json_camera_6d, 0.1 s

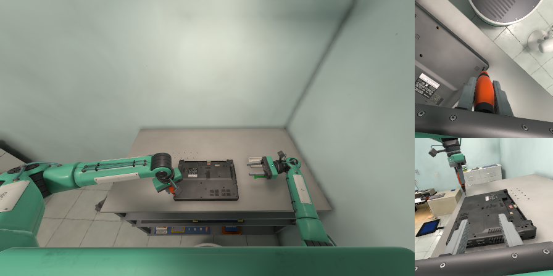R 227 164 732, -99 9 8, -1 -72 69, 50. L -166 242 653, 0 69 72, -86 37 -35, 26. Base. Head 0 46. Camera 760, 0 -69 -72
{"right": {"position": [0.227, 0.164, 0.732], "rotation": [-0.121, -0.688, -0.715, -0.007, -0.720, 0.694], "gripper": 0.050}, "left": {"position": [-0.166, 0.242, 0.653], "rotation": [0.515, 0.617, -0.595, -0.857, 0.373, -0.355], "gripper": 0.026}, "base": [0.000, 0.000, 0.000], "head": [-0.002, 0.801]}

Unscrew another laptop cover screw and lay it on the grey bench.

{"right": {"position": [0.227, 0.164, 0.733], "rotation": [-0.120, -0.689, -0.715, -0.007, -0.720, 0.694], "gripper": 0.050}, "left": {"position": [-0.167, 0.241, 0.653], "rotation": [0.017, 0.719, -0.695, -1.000, 0.015, -0.009], "gripper": 0.000}, "base": [0.000, 0.000, 0.000], "head": [-0.001, 0.801]}
